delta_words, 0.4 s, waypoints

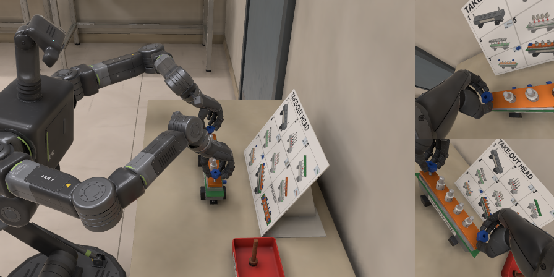R 49 823 1034, 0 100 2, 89 -1 45, 24, tips 15 26 124, 22 65 126, 4 65 125, -12 59 122, -28 61 109. L 34 823 1275, 2 100 1, -89 2 -45, 24, tips 15 -27 124, 21 -67 125, 4 -65 126, -13 -61 122, -27 -62 109. Base. Camera 1773, 2 56 83, 100 -3 0

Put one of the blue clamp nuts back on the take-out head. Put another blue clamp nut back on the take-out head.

R down 7 away 1 cw 17 close 15t501508498i499493498m500498499r500500500l501499500 L down 8 away 1 cw 17 close 16t501486497i500508498m501505498r500501500l500500500 B500500500
